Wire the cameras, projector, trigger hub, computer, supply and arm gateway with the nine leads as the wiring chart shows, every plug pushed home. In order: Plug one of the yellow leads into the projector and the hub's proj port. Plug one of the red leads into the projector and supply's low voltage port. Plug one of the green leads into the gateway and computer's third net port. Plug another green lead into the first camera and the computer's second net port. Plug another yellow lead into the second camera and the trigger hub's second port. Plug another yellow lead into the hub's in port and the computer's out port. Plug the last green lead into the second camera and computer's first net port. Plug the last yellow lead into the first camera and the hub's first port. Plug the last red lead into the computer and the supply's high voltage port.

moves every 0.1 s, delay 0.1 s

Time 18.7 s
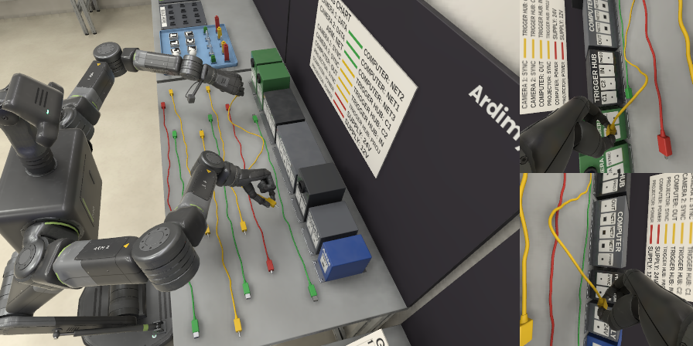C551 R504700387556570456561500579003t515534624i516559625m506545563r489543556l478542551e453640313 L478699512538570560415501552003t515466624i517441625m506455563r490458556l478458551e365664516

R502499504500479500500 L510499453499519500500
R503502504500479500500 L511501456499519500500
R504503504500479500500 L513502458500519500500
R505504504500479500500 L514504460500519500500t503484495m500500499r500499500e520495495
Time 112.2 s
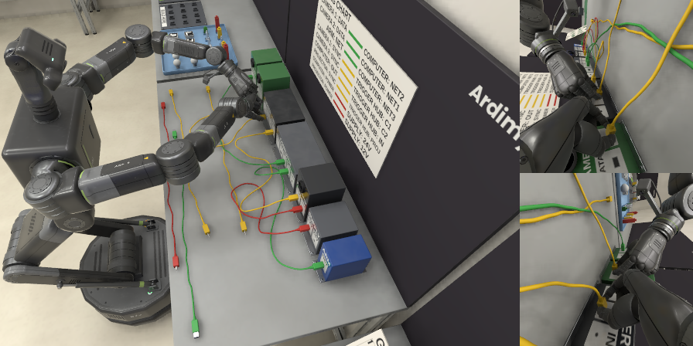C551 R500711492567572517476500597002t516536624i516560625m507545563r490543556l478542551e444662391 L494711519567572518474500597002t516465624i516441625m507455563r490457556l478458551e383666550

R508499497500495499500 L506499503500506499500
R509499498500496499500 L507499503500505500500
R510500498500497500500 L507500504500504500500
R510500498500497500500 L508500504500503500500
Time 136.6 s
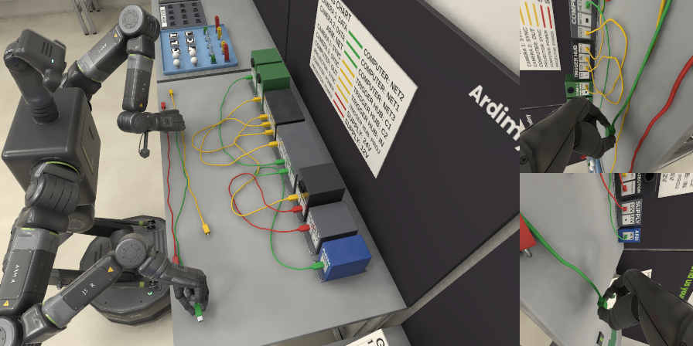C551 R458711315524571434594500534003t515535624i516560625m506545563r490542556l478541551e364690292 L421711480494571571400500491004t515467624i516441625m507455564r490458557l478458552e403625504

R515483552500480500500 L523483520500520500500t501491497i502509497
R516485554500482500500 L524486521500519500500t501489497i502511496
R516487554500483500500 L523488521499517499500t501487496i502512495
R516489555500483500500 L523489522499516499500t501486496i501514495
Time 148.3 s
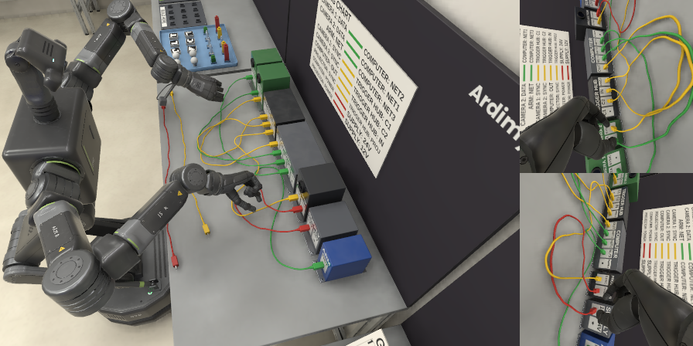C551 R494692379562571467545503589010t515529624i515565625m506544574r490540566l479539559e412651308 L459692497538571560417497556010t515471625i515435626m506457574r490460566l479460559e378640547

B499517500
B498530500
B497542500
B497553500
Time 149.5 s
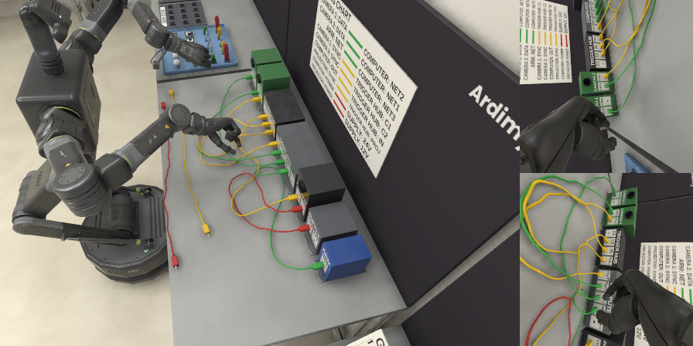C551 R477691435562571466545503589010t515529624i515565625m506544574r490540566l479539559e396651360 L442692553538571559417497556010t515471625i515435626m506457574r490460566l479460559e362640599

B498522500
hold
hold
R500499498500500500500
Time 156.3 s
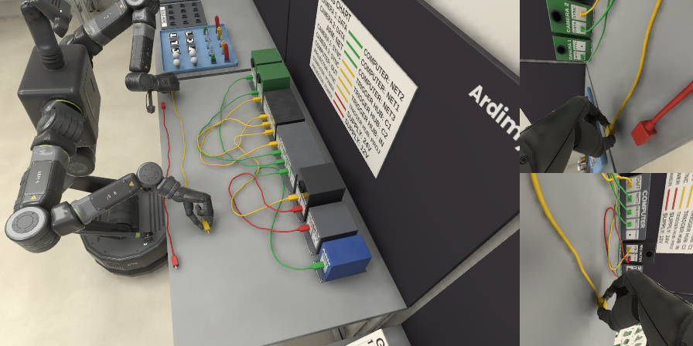C551 R456717378529571436591500541003t515534624i517560625m507544564r491541558l479541552e356681353 L404717543481571568404500473004t515467624i515440626m507456564r490459558l478459552e391634565

R505475532500485500500 L515475499500517500500
R507477538500483500500 L519478500500519500500e482482515
R508479544500482500500t503516495r500501499 L524480501500521500500
R510481550500482500500 L527482501500522500500t502491497i502510496
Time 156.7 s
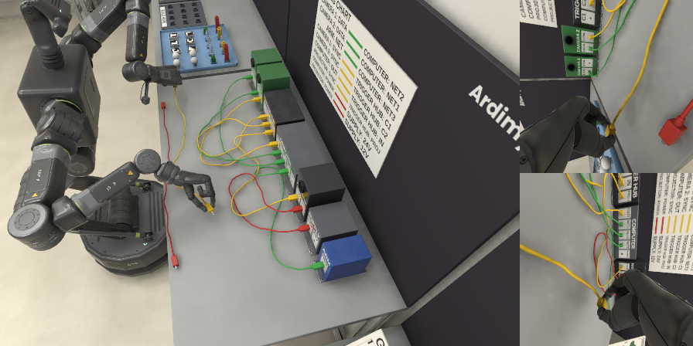C551 R459708390540571442582500557003t515534624i517560625m507545563r490541557l478542552e360678354 L411708542496571571400500494004t515467624i515440626m507455563r490458557l478458551e385627570

R511484553500483500500 L529484502499521500500t502489497i502512496r500499499
R512486556500483500500 L530486502499520499500t502487496i502513495
R512489556500484500500 L531489503499519499500t501485495i502514495
R512491556500484500500 L531491502500519499500t502483494i503516494m500500499e487502520
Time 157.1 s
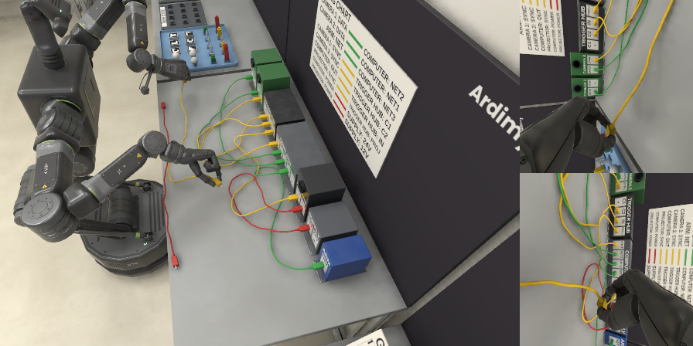C551 R464702410552571452567501574003t516534624i517560625m507545563r490542556l478542551e370671356 L423702542515571569402500521004t515467624i516441625m507455563r490457556l478458551e379624579

R512492556500485500500 L531492502500518500500e488503519
R512493556500485500500e535475520 L531493502500518500500e489504518
R512494557501485500500 L531495503499517499500i502517494
R512495556501485499500 L531497503499517499500
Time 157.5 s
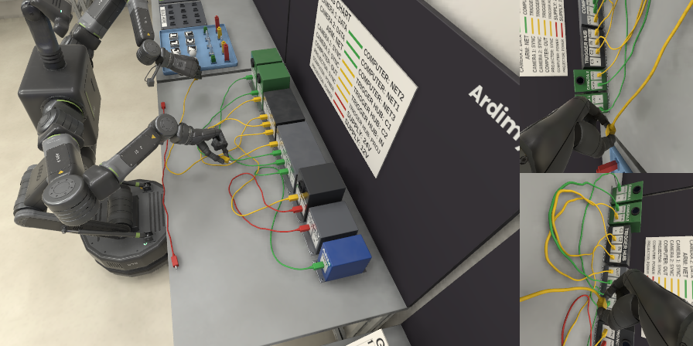C551 R469700432560571463551501586003t516534624i517560625m507545563r490542556l478542551e384662362 L436700543530571564410499544003t515466624i517441625m507455562r490457556l478458551e374626586

R511497557501485499500 L531498503499517499500
R512499557500485500500 L531499503500518500500
R512500556500485500500e533484533 L531501503500518500500e496510513
R513501556500485500500e531485534 L531502503499518500500e498510510
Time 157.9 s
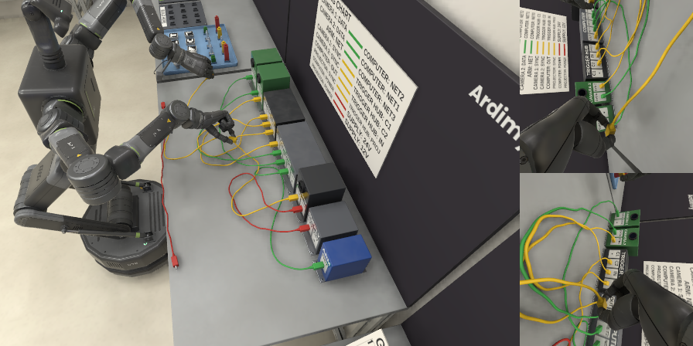C551 R474699454566571476534501594003t516534624i517560625m507545563r490542556l478542551e398655372 L449699543544571555422499563003t515466624i516441626m507455562r490457556l478458551e372630593

R513502555500485499500e529489535 L532503503499519499500e500514511
R514504555501484499500e528493537 L532504504499519499500e503520512
R514506554501483500500 L533507505499520500500e504521511
R515507551500482500500 L532509504499520500500e507521507
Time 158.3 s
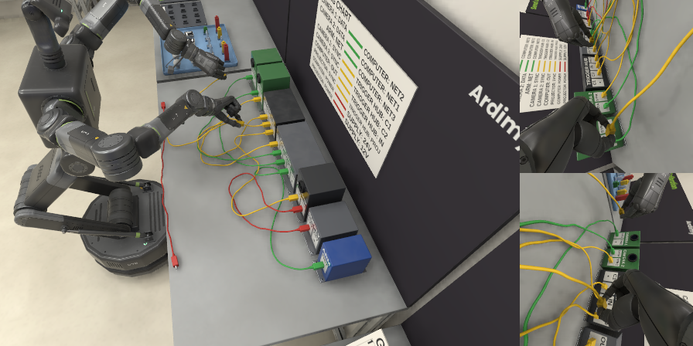C551 R480701475570571490514500599003t516534624i517560625m507545563r490542556l478542551e409650386 L462701544556571543439500580003t515466624i516441626m507455562r490457556l478458551e372635596

R514508544500483500500 L529509504499520500500e508516502
R513509537500485499500 L525509503500518500500e509508496
R512508529501487499500 L521508503500516500500e510507494
R511507522501488499500 L518507502500514499500e509513498
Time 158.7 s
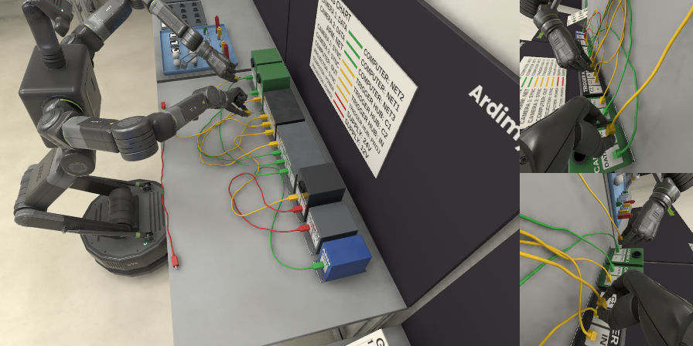C551 R486705492570571504493501600003t516534624i517560625m507545563r490542556l478542551e417648400 L473705545564572528461499592003t515466624i516441626m507455562r490457556l478458551e375640597

R510507517501489500500 L516507502500513499500t502485495i503515494e508528506
R509508515500490500500 L515508503500512499500t502484495i503517494
R511510514500493500500 L515510503500508499500
R512512512 L515513504500504499500
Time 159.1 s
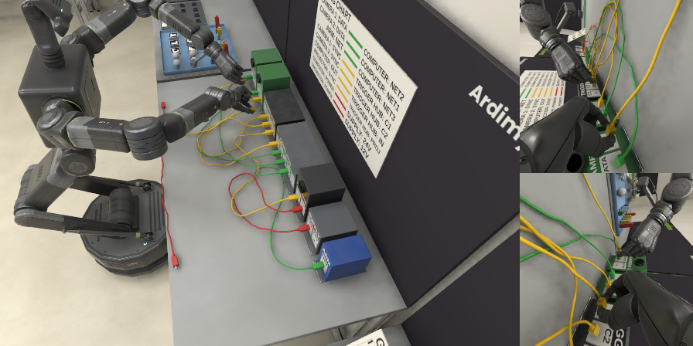C551 R490708499569571514479500598003t516534624i517560625m507545563r490542556l478542551e421654406 L480708545568571517476500597003t515466624i516441626m507455562r490457556l478458551e378649598

R509510508 L510509502t502486496i502514495
Lt501491498i501509497
Lt501493498i501508497
L498498499m500500501
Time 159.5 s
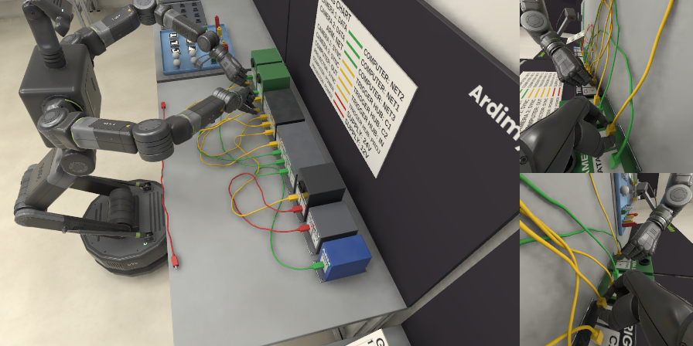C551 R493711502569571516478500597003t516534624i517560625m507545563r490542556l478542551e424660409 L484711546569571515478500598004t515467624i516441626m507455562r490457556l478458551e381657599

hold
Li501507498
hold
L499499498
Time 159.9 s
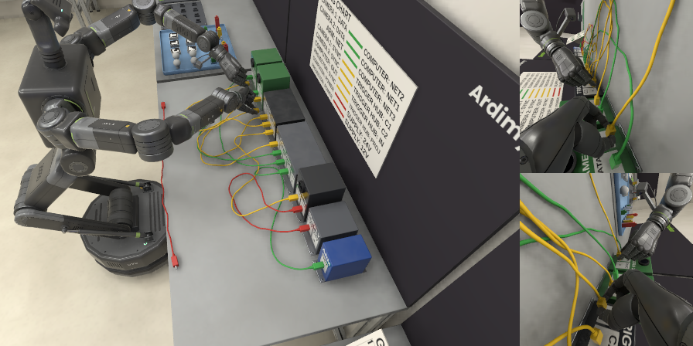C551 R493711502569571516478500597003t516534624i517560625m507545563r490542556l478542551e424659409 L484711546569571515478500598004t515467624i516440625m507455563r490457556l478458551e381657598

R498499499
hold
hold
hold
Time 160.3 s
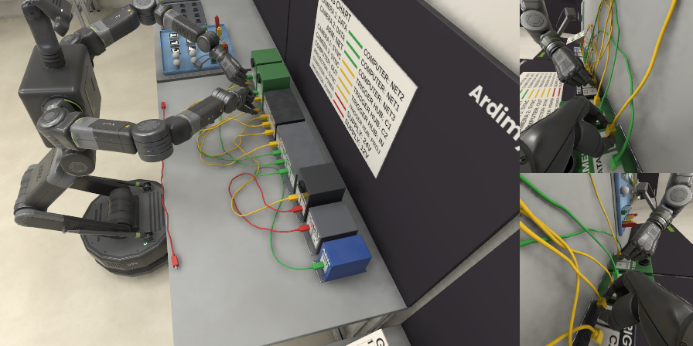C551 R493711502569571516478500597003t516534624i517560625m507545563r490542556l478542551e424659409 L484711546569571516478500598004t515467624i516440625m507455563r490457556l478458551e381657598

hold
R502497500500501499500 L501498499500501500500
R504496501501502499500t503516494r500501499l500500499 L504498500
R506496502 L506498500
R506498502 L507498501500500499500
R505499503 L505498498
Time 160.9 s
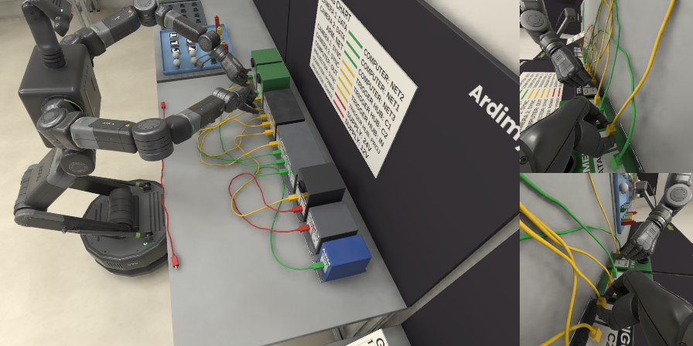C551 R495711502570570515479500598003t517534624i517560625m507545563r490543556l478542551e424659410 L485711546569571515479500598004t515467624i516440625m507455563r490457556l478458551e382659598

R502499503 L503498498
R501499499 L500498501
R502498495 L499499506
R503499496 L501499505
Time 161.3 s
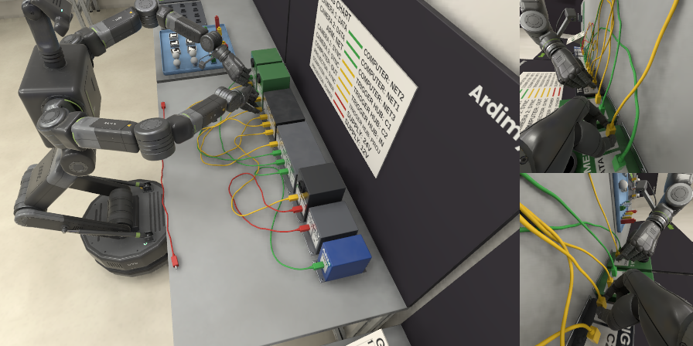C551 R496711503570570515479500598003t518535624i517560625m507545563r490543555l478542550e425660411 L487711545569570515479500598004t516467624i516440625m507455563r490457556l478458551e383660597

R503499500 L503499501
L503498498t501491498i501509497
R502499501 Lt501490497i502511496
Lt500488496i502512496
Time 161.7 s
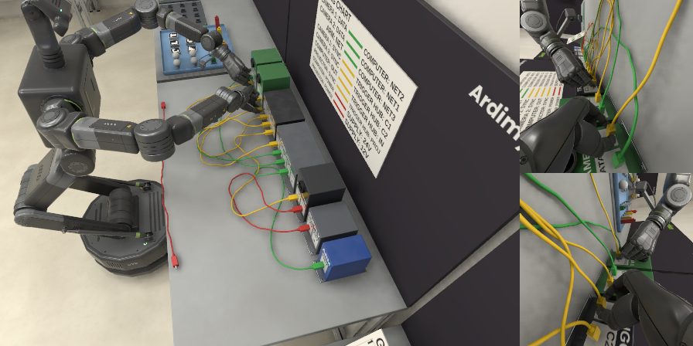C551 R497711503569570515479500598003t518535624i517560625m507545563r490543555l478542550e425661411 L487711546569570515479500598004t516467624i516440625m507455563r490457556l478458551e383661597

Lt500486496i502513496
Lt500484495i502515495
R502499499500499500500t501524490i503475489m500500501r500500501l501500501 L501499500t502475490i504524489
R503499498500496500500t502531485i505468484 L502499500t503467484i506532483
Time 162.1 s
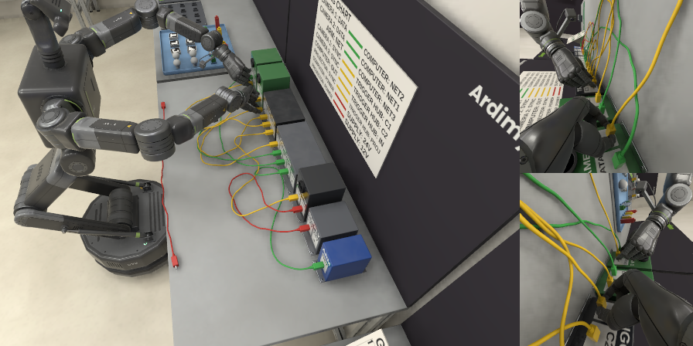C551 R497711503569570515479500598003t518535624i517560625m507545563r490543555l478542550e425661412 L487711546569570515479500598003t516466624i516441625m507455563r490457556l478458551e383661597

R505500497500494500500t502532485i505468483 L504499501500501500500i506532483
R506499497500494499500i504468483 L505500502500503500500t503467484
R507500498500494499500m500500499r500501499 L506500503500504500500i506532483
R508499498500494499500 L505499503500504499500
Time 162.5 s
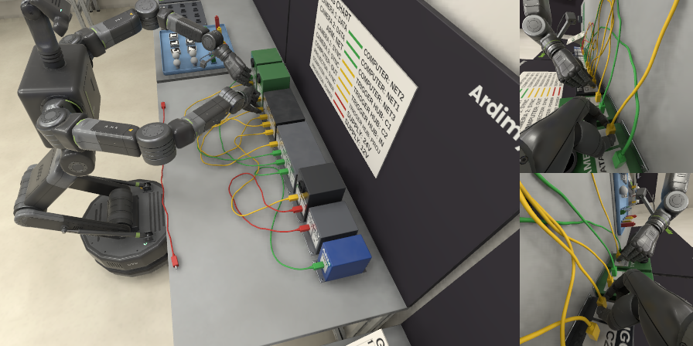C551 R498711503568571519473500596002t518535624i516560625m507545563r490543556l479542551e425666411 L488711546569571514480500598002t516465624i516441625m507455563r490457556l478458551e383662597

R509499498500495500500 L506498503500504499500
R509499498500496500500 L507499504500504499500
R510500498500497499500 L508500504
R510500498500498499500 L508500504500502499500
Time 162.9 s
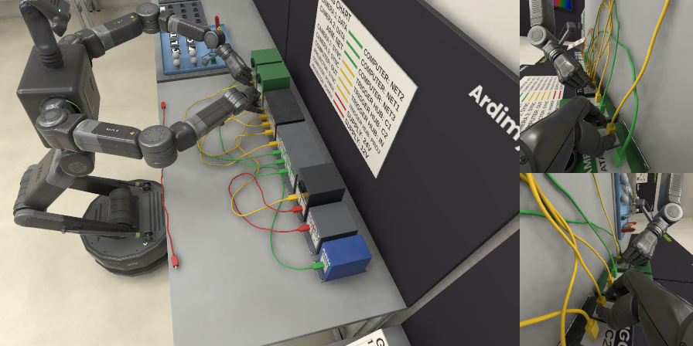C551 R499710503566571524466500594002t520536624i516560625m507545562r490543556l479542551e426670413 L489711547570571510486501599002t517465624i516441625m507455563r490457556l478458551e384666596

R511500499t499530485l500500499 L509500504
R511500499 L510500504
R512501499 L510500504t500468485m500500499
R511501499 L509500504
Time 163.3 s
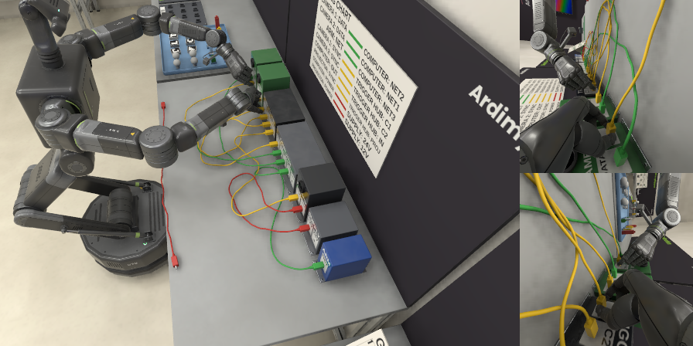C551 R499710503566571526463500593001t521536623i516560625m507545562r490543556l478542551e426671414 L490711547570571508488501599002t518465624i516441625m507455563r490457556l478458551e385668596

Rt497529486i506467483 L507500504
R510500499 L508500504
hold
Rt499530485
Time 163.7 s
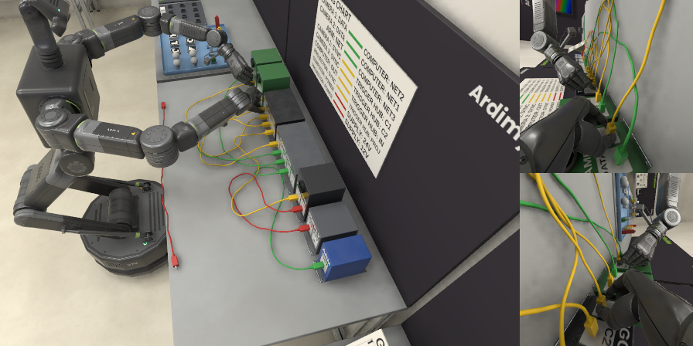C551 R500710503566571526463500593001t521537623i516560625m507545562r490543556l478542550e426671415 L490711547570571508489501599002t518465624i516441625m507455562r490457556l478458551e385669595

Lt498468485i507533482
R508500499t499523490i504474489 L507500503t498475490i505526488
R502499499t499508497i501491497e499495496 L501499501t499491497i502509497
R496499499t500499500i499500500e498493492 L495499499t500501500i500499500
R494499499i499501500e498494492 L494499498501499500500t500501500
R494497498t500498500i500501500e499497495 L494497498t500502500i499499500
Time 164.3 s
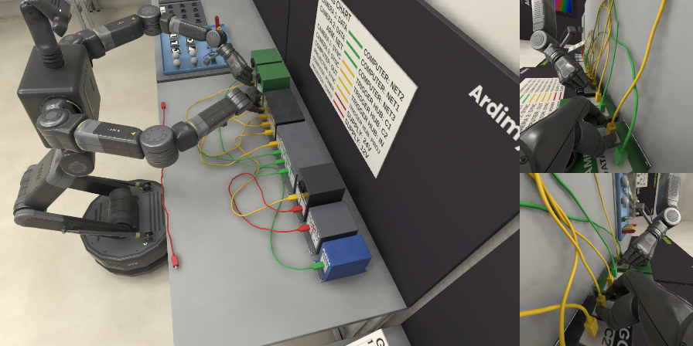C551 R500710503566570526464500593003t521535623i516562625m507545562r490543556l478542550e426670413 L490711547571570508488501599004t518466624i516439626m507455562r490457556l478458551e384668596

R492493497t500498500i500502500e498496494 L492493498t501502500i500499500
R488488496500501500500t500498500e496491490 L487488498500499500500t501503500i500497500
R480481494500506500500i500501499e493475485 L479480499500493499500
R474476492500513500500t499498500m500500502r500499502l500499501 L472476499500487500500t500502500m500500501r500501501l500500501
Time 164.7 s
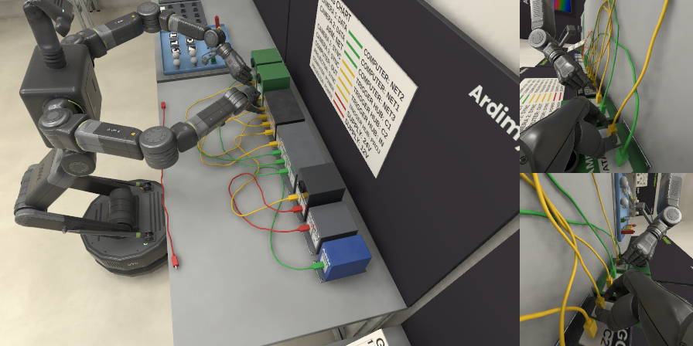C551 R498709502566570525464500593007t521533623i516564626m507545562r490543556l478542550e425668410 L488709547570570509487500599008t518469624i516438626m507455562r490457556l478458551e383665598

R471475492500516500500t497497501m500499506r500496504l501498505 L469474501500483500500t498501500m500501505r500502503l500500503
R471479492500516500500t496497501r500499505l500499504 L469479503500484501500t497500500m500503506r500503504l500501503e481438493
R472484492500516501500t496498501i499500501r500499503l501498504e486460495 L470484507499484501500t497500500m500501507r500502506l501502505e480453496
R470485492500516501500m500500502r499501504l500499504e488474492 L467486509499483501500m500500504r500500504l500501503e478481509
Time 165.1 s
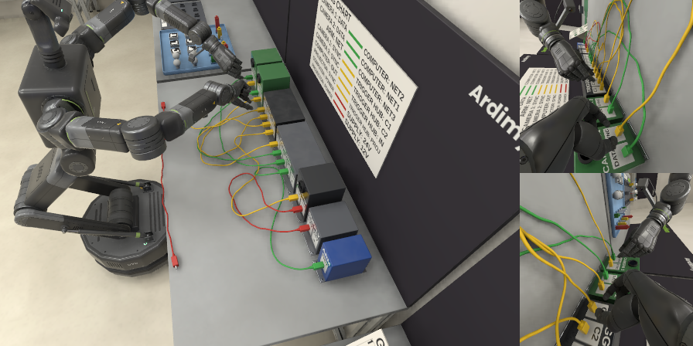C551 R488701499570570513481501598010t518530624i516565625m507544567r490541559l479540554e420650404 L477701548568570522469500595010t517471624i516435626m507457566r490459559l478459553e375644600

R467486492500518501500m500500502l500499504 L462486512499481501500i499500500m500500503r500500504l500500503e475501521
R461485491501519500500t499500500r500501503 L456484515500479500500m500500502l500500502
R456486489501521500500m499500502r500500502l501500502 L450485518500478500500m500500502r500500502
R455488487500521500500m499500502l501500501 L448488518500478500500m499500502r500500502
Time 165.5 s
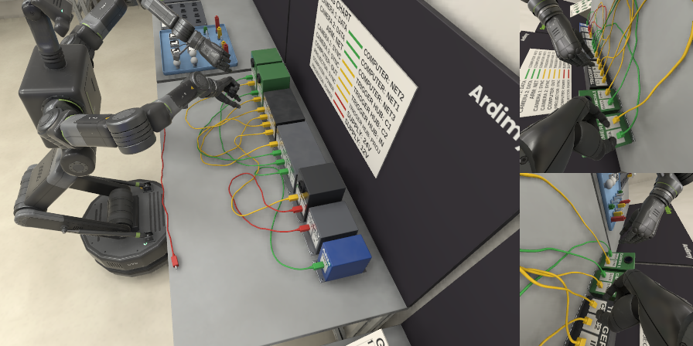C551 R476696495571571497503500600010t516529625i515565626m507544570r490542563l478539558e416643401 L463696553560571537448500585010t515471624i515435626m507457571r490460564l478460557e365640605

R457490487500522500500m500500502r500499501e496487504 L450490517500478500500m499500502l500500501
R464493490500521501500m500500502r500499501e499486511 L459493515500479500500
R472495492500519501500m500500502e500485515 L468495512500480501500m500499502
R483497495500513501500m500500502r500499501 L481497507500486501500l501501501
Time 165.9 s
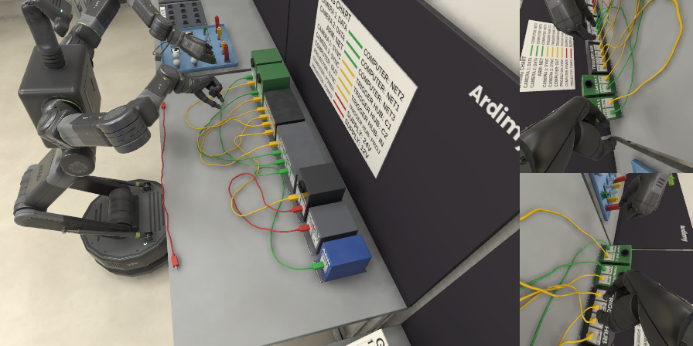C551 R460692490568570479530499595010t515529625i515565626m506544572r490541565l479539559e414639400 L444692560549571552426501568010t515471624i515435626m506458573r490460566l478460559e355640611

Rm500500502
hold
hold
hold
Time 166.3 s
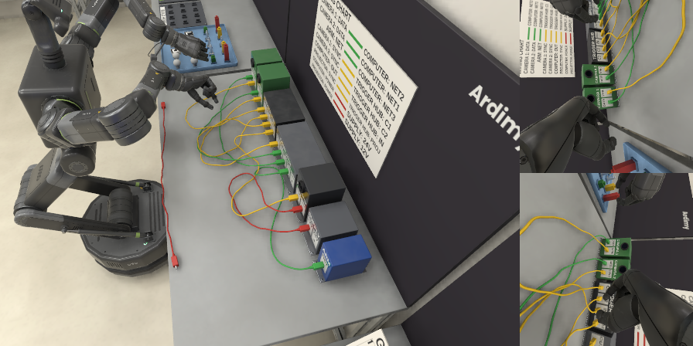C551 R456691488564571472541499591010t515529625i515565626m506543574r490540566l479539559e414637403 L440691562542571557419501558010t515471624i515435626m506457574r490460566l479461560e355639611

hold
R498500500
hold
hold
hold
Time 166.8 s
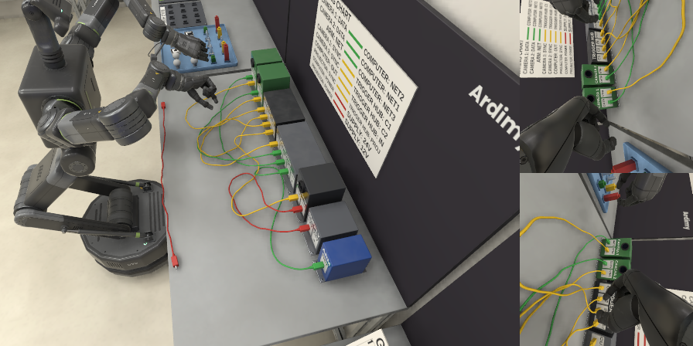C551 R455692488564571471541500591010t515529625i515565626m506543574r490540566l479539559e414637403 L440691562541571557419501558010t515471624i515435626m506457574r490460566l479461560e355639611

hold
B500496500
B500489500
L499499498 B499480500
B499472500
B499464500
